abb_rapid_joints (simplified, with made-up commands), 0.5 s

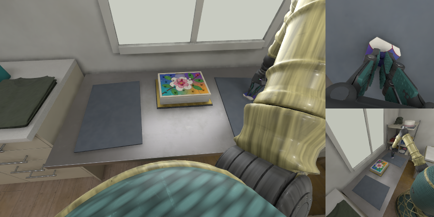R joints 147 41 -55 97 13 -33 -4, 371 -870 819, 0 -1 -100, 95 33 -1, 12. Torso joints 586. Base. Head -32 50. Camera 116 -40 1430, 55 -34 -77, -52 -85 0
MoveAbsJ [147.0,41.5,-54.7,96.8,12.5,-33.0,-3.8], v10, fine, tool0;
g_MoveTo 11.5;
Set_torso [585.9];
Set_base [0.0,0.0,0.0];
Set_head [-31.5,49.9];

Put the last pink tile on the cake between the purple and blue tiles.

MoveAbsJ [150.5,37.5,-57.3,98.1,12.4,-36.2,-3.9], v100, fine, tool0;
g_MoveTo 8.8;
Set_base [-0.1,0.0,0.0];
